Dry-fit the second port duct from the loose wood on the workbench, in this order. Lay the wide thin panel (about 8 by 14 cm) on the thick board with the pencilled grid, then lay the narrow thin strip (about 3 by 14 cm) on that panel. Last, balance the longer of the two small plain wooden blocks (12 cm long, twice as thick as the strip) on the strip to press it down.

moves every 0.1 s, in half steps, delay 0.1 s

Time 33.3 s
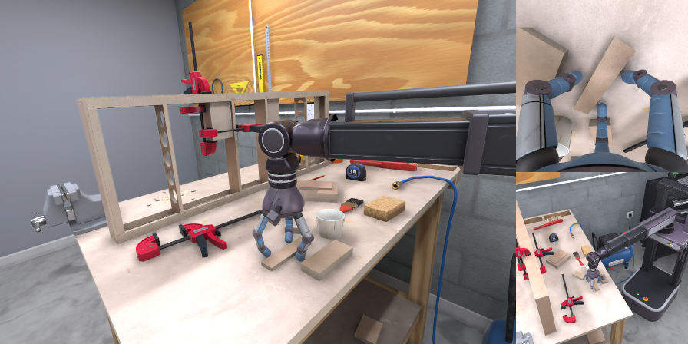C515 R510578374500600500432500573066t500459647i535521646m464521646e532516361

Rt500502500i499499500m501499500
Rt500508500i494496500m506497500
Rt500512500i490494500m510494500
Rt500513500i490494500m510494500
Rt500513500i490494500m510494500
Rt500513500i490494500m510494500
Rt500501499i490494500m510494500
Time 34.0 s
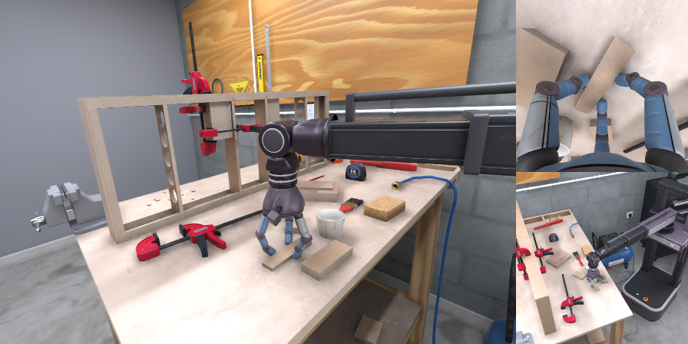C515 R511577373500600500432500573043t500470647i526515647m474515647e532516361

Rt500504498i498498499m502498499
Rt500508497i495496497m505496497
Rt500512496i493496496m507496496
Rm506495497
hold
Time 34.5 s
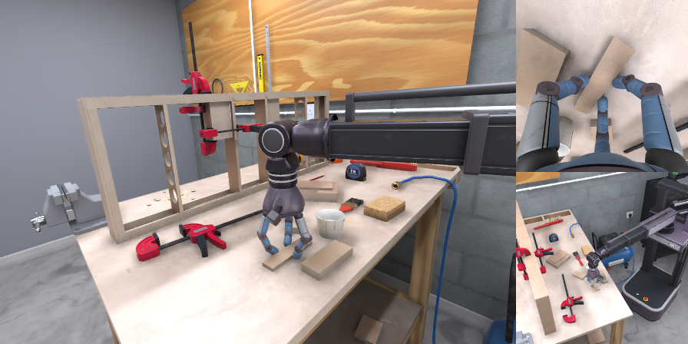C515 R511578373500600500432500573036t500471647i520514646m480514646e532516361

Rm504495498
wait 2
R499498502
R499488502e502486499
R499470502e502470499
R500450500e499456498
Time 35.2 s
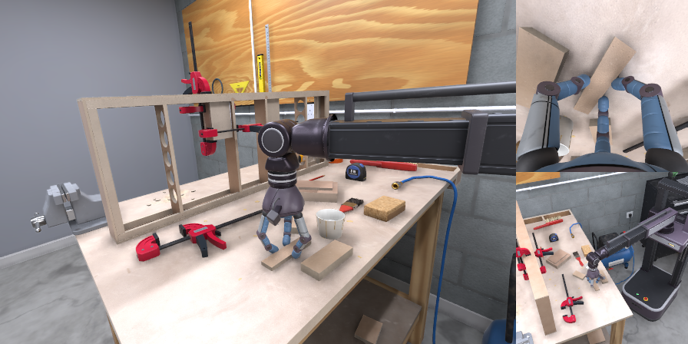C515 R511577374500600500432500573034t500472647i518514645m481514645e532516361

R500436500e499448498
R500434500e499446498
R500436500e500448500
R500446500e500448500
R500462500i497494498e500462500
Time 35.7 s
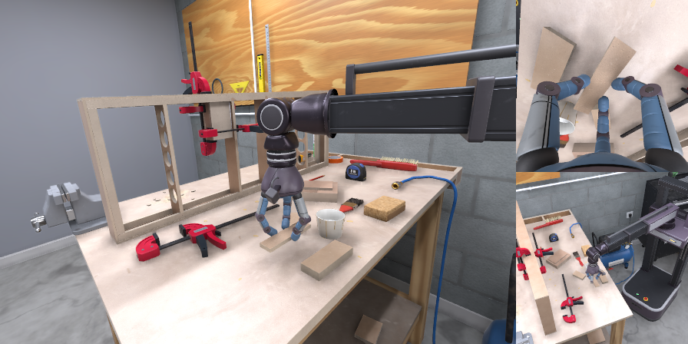C515 R511566374500600501432500573034t500472647i518514645m481514645e532504361

hold
hold
hold
hold
hold
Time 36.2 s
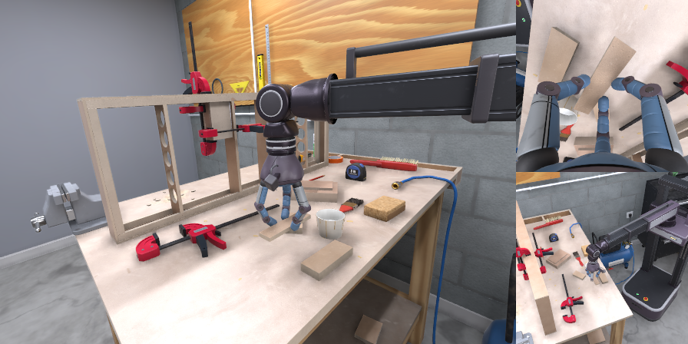C515 R511561374500600500432500573034t500472647i518514645m481514645e532499361

R500500500501500504500
R502500501504502509500
R507498502511504518500
R510494506515506525500
R513488509522508536500
R515476517526512545500
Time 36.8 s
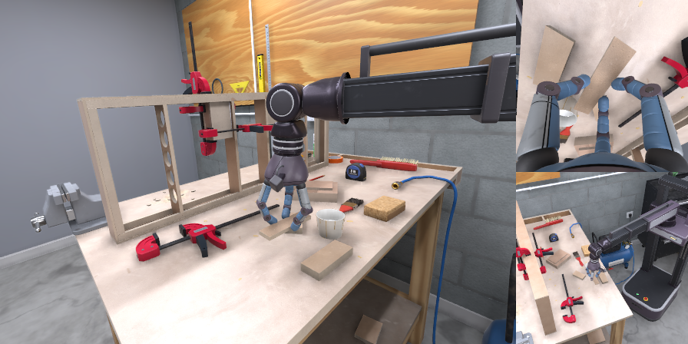C515 R511561374491599506434489574034t500472647i518514645m481514645e538499358

R519460524531514556500
R521442534533516562500
R524424543534518566500
R525410556534522566500
R529402571531524564500
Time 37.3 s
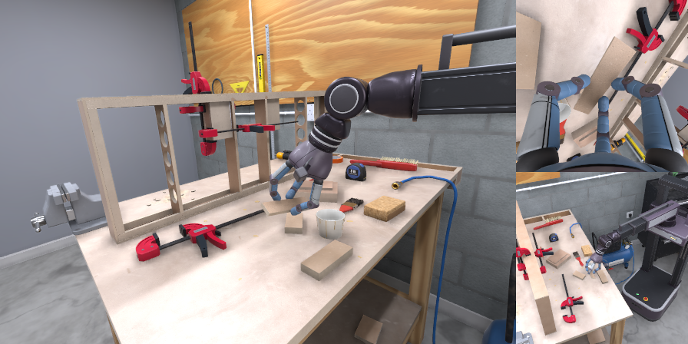C515 R514550381453583531456448573034t500472647i518514645m481514645e564499349

R533402587528526561500
R538418606519528549500
R544442621508530537500
R547468632498530525500
R550488636490530517500
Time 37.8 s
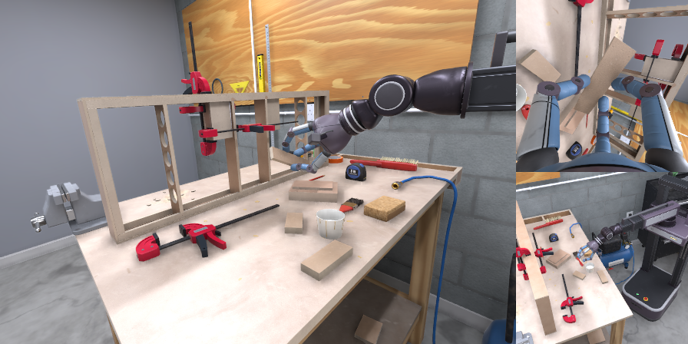C515 R522530403434550556499425566034t500472647i518514645m481514645e581499353

R554504635487530512500
R555520632481530505500
R555544624472528495500
R551568615461526485500
R545588602450526476500
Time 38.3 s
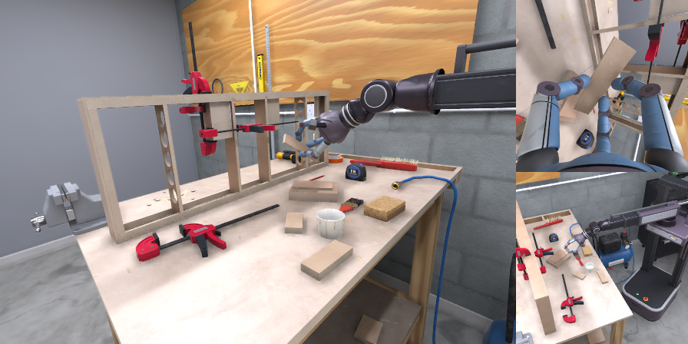C515 R534532433444553563521435573034t500472647i518514645m481514645e585499376

R538596591442524468500
R531592579437522463500
R526582568436520461500
R519566557439518462500
R516550547443516463500
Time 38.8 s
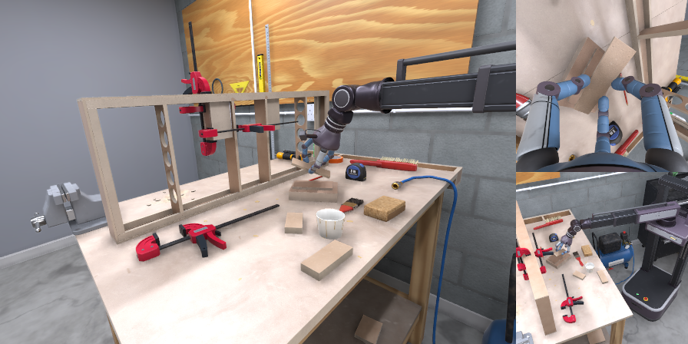C515 R544553453471587540524467591034t500472647i518514645m481514645e576499409

R510532537450512467500
R507518527458510472500
R505508517470508479500
R503502512478506485500
R502500506
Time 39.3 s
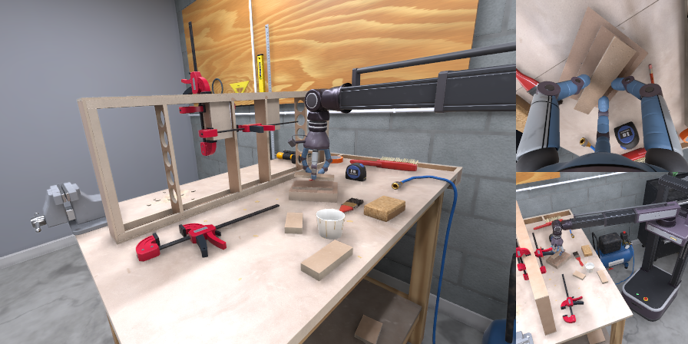C515 R547561461496600506529496596034t500472647i518514645m481514645e563499437

hold
R500500500498500499500
hold
hold
hold
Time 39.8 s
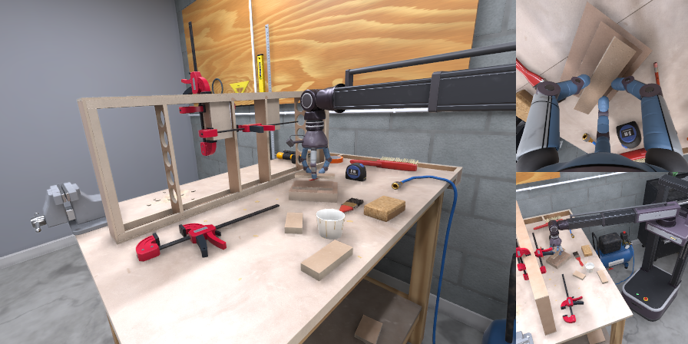C515 R547561461500600500530500595034t500472647i518514645m481514645e561499441

hold
R500504500
R498518501e499518498
R500532500e499532498
R500540500e499540498
R500532500e499532498
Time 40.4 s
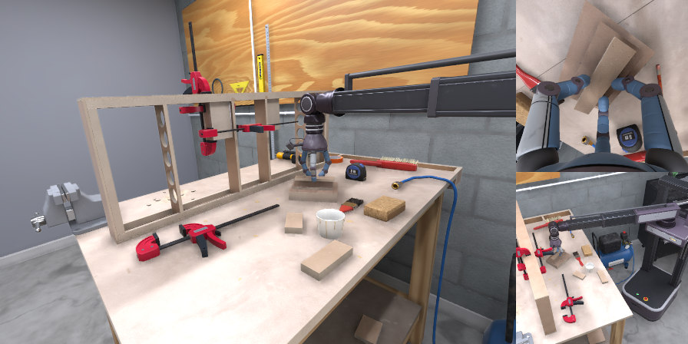C515 R547565462500600500530500595034t500472647i519514645m481514645e561502441

hold
hold
hold
Rt500508498i497495498m503495498
Rt500503499i499498499m501498499
Rt500499500i501500500m499500500
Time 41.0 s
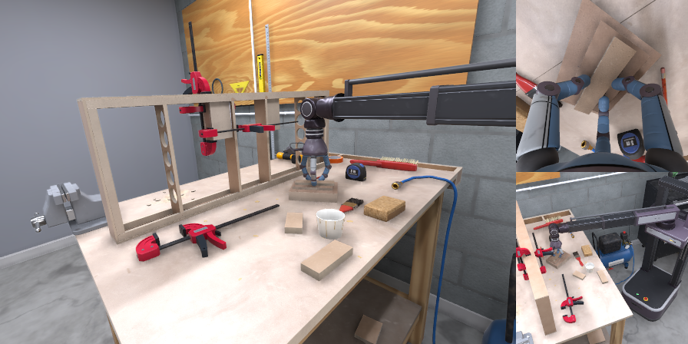C515 R547567461500600499530501595034t500472647i519514645m481515645e561506441

Ri501500500m499500500
Rt500498500i502500500m498500500
Rt500497500i502501500m498501500
Rt500495500i505502500m495502500
Rt500488501i513505501m486505501
Rt500486500i512504501
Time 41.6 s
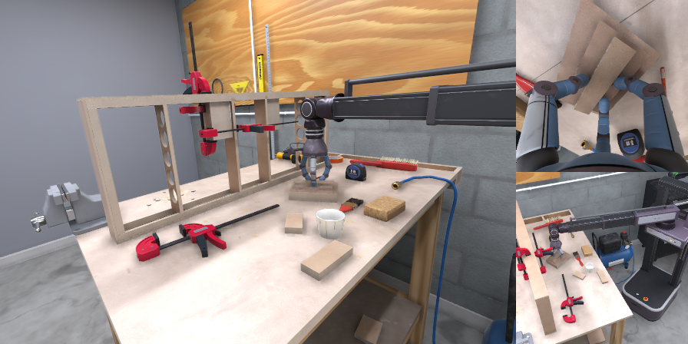C515 R547568462500600499530500595043t500468646i523517645m478517645e561506441

Rt500488500i510503501m489503501
Rt500494500i508502501m492502501
Rt500503500i507501501m493501501
Rt500505500i506501501
Rt500505500i505501501
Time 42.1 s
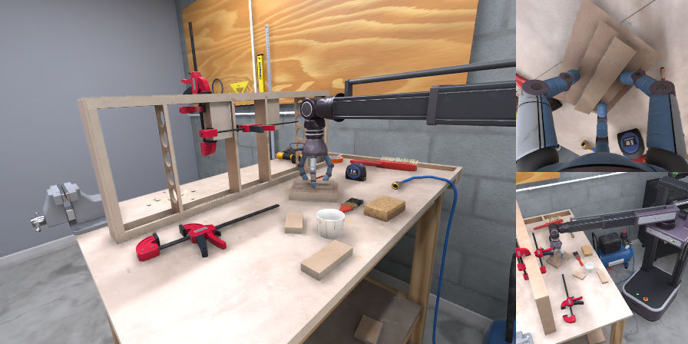C515 R547567461500600500530500595065t500457646i534519646m466520646e561506441

hold
Ri504501501
hold
Ri503501501
Rm498500501
Ri502501501m499500501
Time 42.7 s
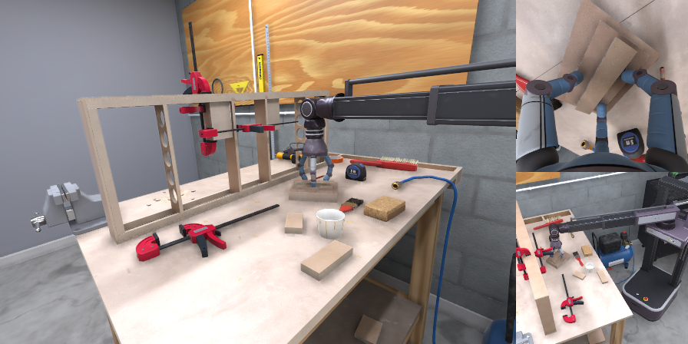C515 R547567461500600500530500595065t500461646i536520646m464520646e561506441

Ri501500501
hold
R500494500i500500501m500500501e501492502
R500480500e501478502
R500464500i499500501e501464502
R500458500i498500499m502500499e501458502
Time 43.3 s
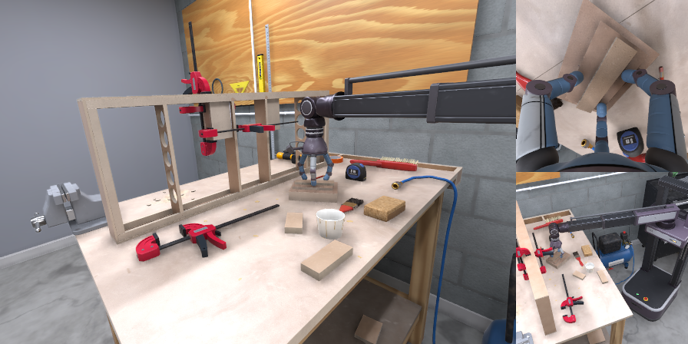C515 R547566461500600500530500595065t500461646i536520647m464520647e561505441

R500468500e500468500
hold
hold
hold
R496500493499498502500t500497500i502501500m498501500
R489500482496494507500t500494500i505503500m494503500
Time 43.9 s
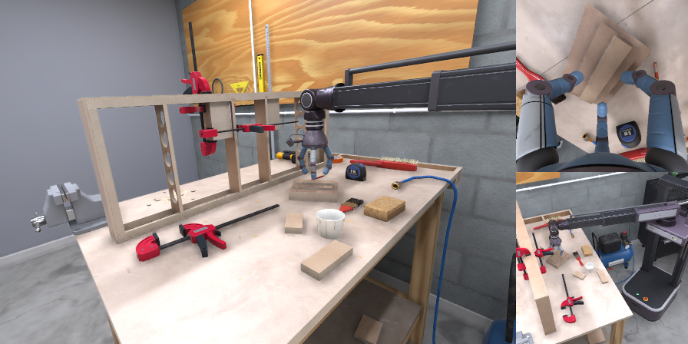C515 R547560461500600500530500595063t500461646i534520646m466520646e561499441

R480498462491488515500
R471496444489482521500
R460492419485476531500
R453484399483470538500
R450476379482464542500
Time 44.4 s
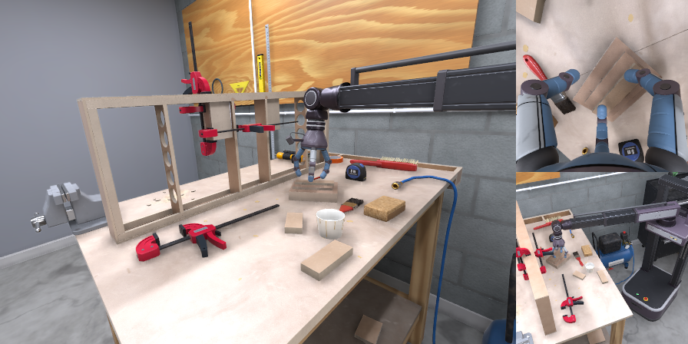C515 R540560449485598491517512598074t500455646i539523646m461523646e563499436

R451468366483462546500
R455462359484460550500
R460456355486462551500
R469452355490462550500
R474448354494462549500
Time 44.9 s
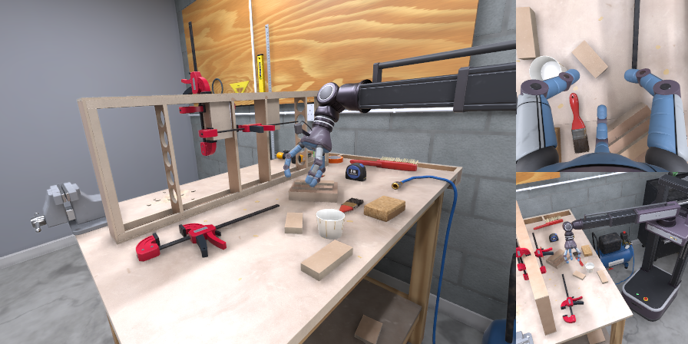C515 R529551417456585470480523595074t500455646i539523646m460523646e570499418

R485448353500460548500
R493450353504458547500
R507454351512454546500
R516462353520452544500
R525476365529448542500
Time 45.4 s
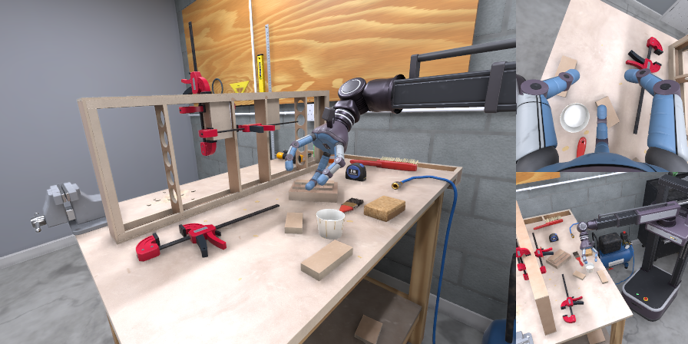C515 R526540383440566455443505582074t500455646i539523646m460523646e578499394

R526488384537448538500
R518496419535454532500
R507498449532460527500
R498498478524470521500
R496500493518480514500
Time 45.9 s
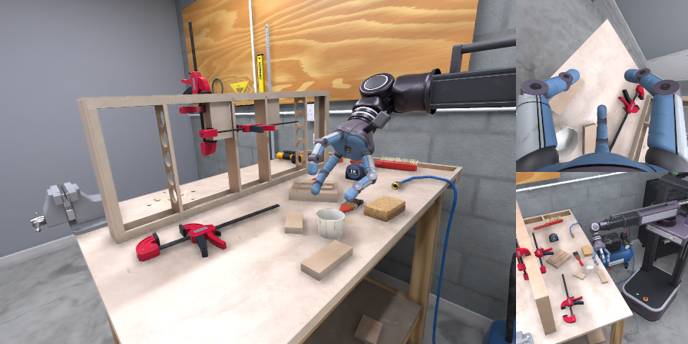C515 R530538361440563450422468553074t500455646i539523646m460523646e584499374

R496500499510490508500
hold
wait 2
R500502500
R500514500e499512502
R500530500500498500500e499530502
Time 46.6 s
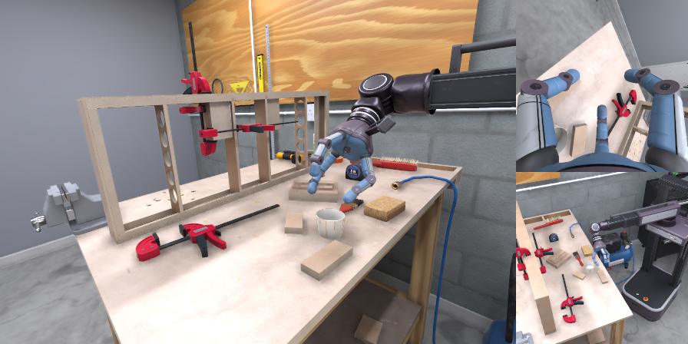C515 R530538361441563450420461546074t500455646i539523646m460523646e583499373

R500548500e498546501
R500560500e496552499
R500566500e495554497
R500564500e497552497
R498562501e498552499
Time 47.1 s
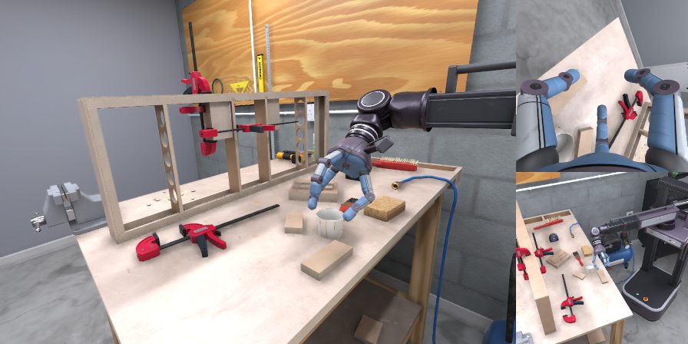C515 R530548361442564450419462545074t500455646i539523646m460523646e583509373

R500558500e500552500
R500558500e500552500
R500558500e500552500
R500554500e500552500
R500544500e503550503
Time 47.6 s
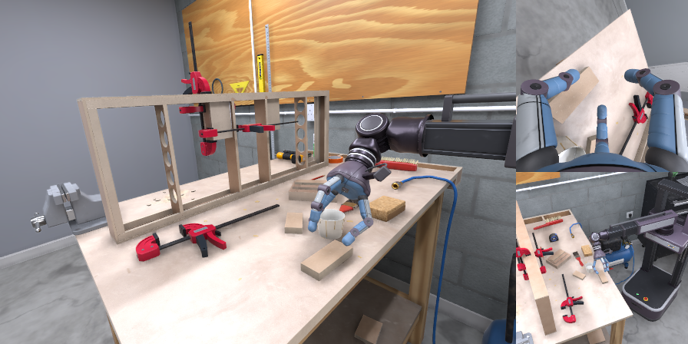C515 R530561361442564450419462545074t500455646i539523646m460523646e582521373

R500528500e505532503
hold
R500500500
hold
hold
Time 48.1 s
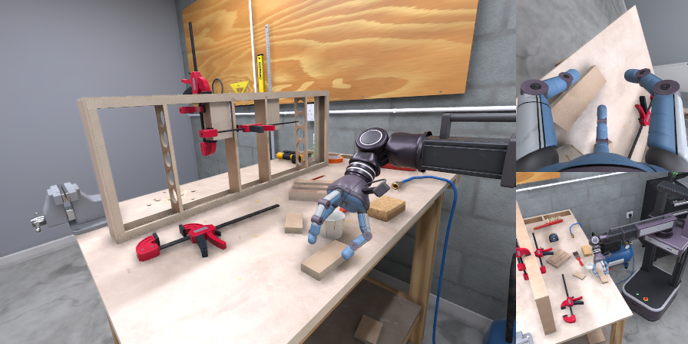C515 R530567361441563449420461545074t500455646i539523646m460523646e583528374

hold
R500506500503502497500
R498512501505502495500
R497522497510502489500
R495528497512500484500
R497530497512500484500
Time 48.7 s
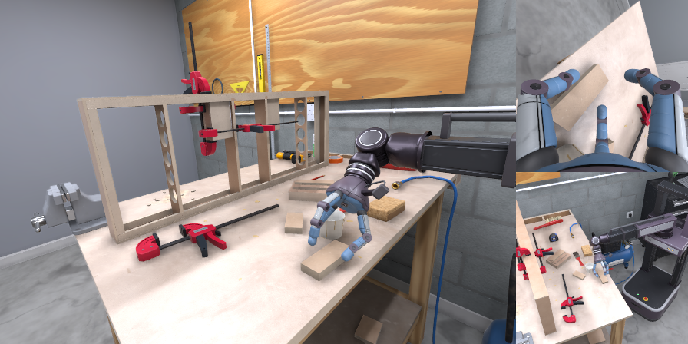C515 R529568361442566452419462545074t500455646i539523646m460523646e582528372

R498524499511500487500
R498516499508500492500
R498508499505500495500
hold
hold
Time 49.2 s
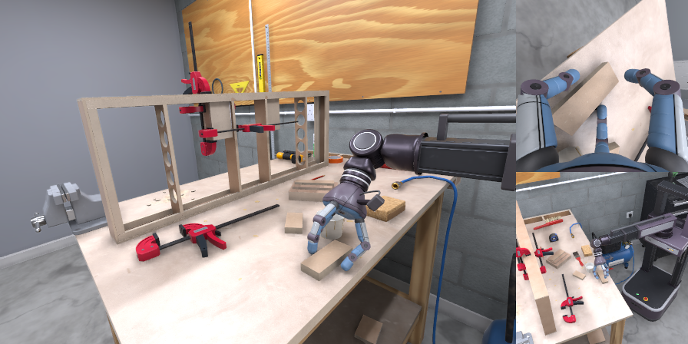C515 R529574360449574457416467542074t500455646i539523646m460523646e578528369

hold
R502500499t500505500i495497500m505497500
R502502501t500511500i491494500m510494500
R502502501501500498500t500512500i490494500m510494500
R501502502t500504500i497498500m504498500
R501502502501500498500t500504499i494497499m505497499
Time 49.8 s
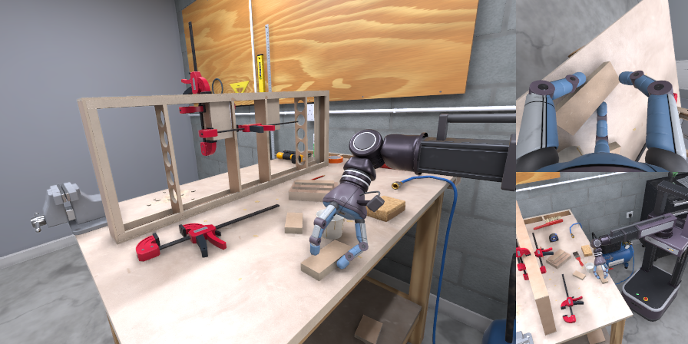C515 R529574361450575457415467542054t500466646i531518646m469518647e578528369

R502502501t500508498i490494497m510494497
R502504501501500498500t500511497i487492496m513492496
hold
Rt500510497i493496498m511490496
R500500500502500499500m510489496
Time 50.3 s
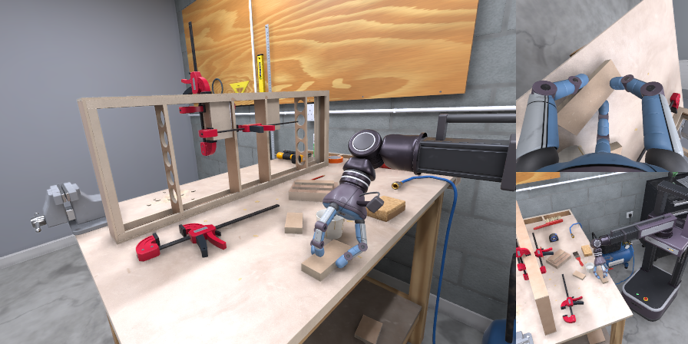C515 R530575361451576458415468542040t500469646i518510643m474519646e578528369

Rt500509498i498499500m509488496
R500500500i500500501m508488497
Rt500508498i502501501m507488497
Rt500506499i503502502m505489498
R500490500t500504499i505503502m503490498e500490500
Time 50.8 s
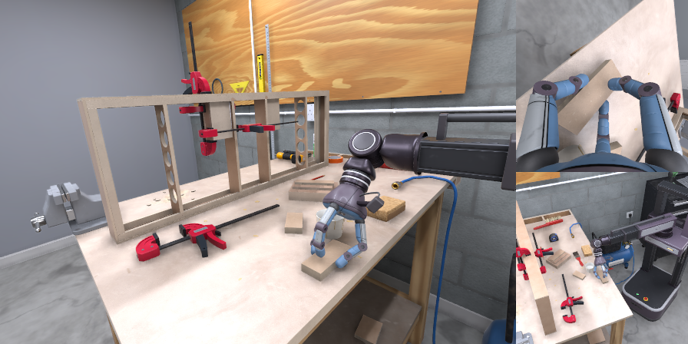C515 R530575361451577459415468542039t500469646i517509643m474519646e578528369

R500474500i505503501m502491498e500474500
R500454500t500503499i504503501m502493499e502458501
R500444500e502450501
R500442500t500506498i499499499m507493497e501446502
R500452500t500508497i496498498m510492496e500452500
